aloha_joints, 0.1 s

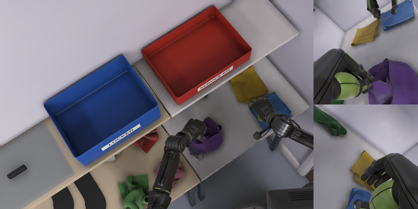R joints 6 39 -18 120 8 -68 41, 480 -271 82, 24 -4 -97, 96 -10 24, 37, tips 15 21 125, 21 73 126, 4 73 125, -12 73 122, -28 75 109. L joints 64 25 -75 78 89 -46 -32, 535 -16 101, 5 -16 -99, -29 94 -17, 0, tips 16 -51 123, 23 -54 127, 3 -45 124, -12 -47 122, -28 -49 110. Torso joints 442. Base. Camera 52 321 1932, 36 -13 -92, -55 -83 -10
[1.115, 0.433, -1.313, 1.366, 1.549, -0.798, -0.551, 0.00, 0.016, -0.051, 0.123, 0.023, -0.054, 0.127, 0.003, -0.045, 0.124, -0.012, -0.047, 0.122, -0.028, -0.049, 0.110, 0.103, 0.677, -0.323, 2.098, 0.134, -1.187, 0.717, 0.38, 0.015, 0.021, 0.125, 0.021, 0.073, 0.126, 0.004, 0.073, 0.125, -0.012, 0.073, 0.122, -0.028, 0.075, 0.109, 0.442, 0.000, 0.000, 0.000]

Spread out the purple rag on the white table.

[1.110, 0.462, -1.318, 1.429, 1.493, -0.756, -0.456, 0.00, 0.020, -0.084, 0.102, 0.018, -0.026, 0.114, 0.006, -0.037, 0.119, -0.012, -0.047, 0.122, -0.028, -0.050, 0.110, 0.103, 0.678, -0.323, 2.099, 0.134, -1.187, 0.717, 0.38, 0.015, 0.022, 0.124, 0.021, 0.073, 0.126, 0.004, 0.073, 0.125, -0.012, 0.073, 0.122, -0.028, 0.075, 0.109, 0.442, 0.000, 0.000, 0.000]
